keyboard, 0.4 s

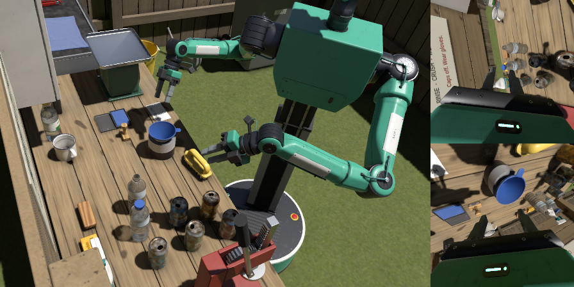R -80 1030 1213, -20 80 -56, 57 -37 -74, 70. L 99 882 781, -80 60 10, 60 80 -5, 30. Camera 1259, 10 72 69, 99 -14 0

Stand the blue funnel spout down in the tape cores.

R> d4 r26 w12
